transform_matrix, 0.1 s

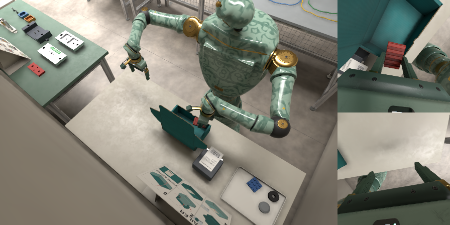R 377 -427 981, 0 0 -100, 0 -100 0, 110. L 436 43 951, 4 -14 -99, -95 -30 0, 45. Base. Camera 882 246 1919, -36 -34 -87, -59 81 -8
right matrix: 1.000 0.000 -0.002 0.377 0.000 -1.000 -0.001 -0.427 -0.002 0.001 -1.000 0.981; gripper: 0.110
left matrix: 0.296 -0.954 0.042 0.436 -0.944 -0.299 -0.138 0.043 0.144 0.001 -0.990 0.951; gripper: 0.045
base: 0.000 0.000 0.000

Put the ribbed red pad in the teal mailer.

right matrix: 1.000 0.000 -0.001 0.377 0.000 -1.000 0.000 -0.427 -0.001 0.000 -1.000 0.981
left matrix: 0.161 -0.987 0.028 0.436 -0.975 -0.163 -0.148 -0.009 0.151 -0.004 -0.989 0.943; gripper: 0.032
